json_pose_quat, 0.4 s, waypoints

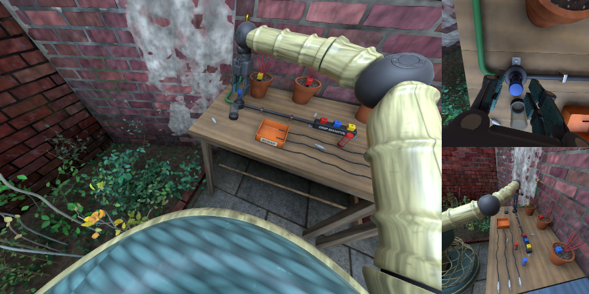R 818 227 96, -1 0 -100, -28 -96 0, 48. Camera 122 31 479, 60 26 -76, 40 -92 0
{"arm": {"position": [0.818, 0.227, 0.096], "rotation": [0.000, -0.990, 0.143, 0.004], "gripper": 0.048}}

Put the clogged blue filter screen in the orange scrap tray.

{"arm": {"position": [0.818, 0.227, 0.080], "rotation": [0.001, -0.990, 0.143, 0.001]}}
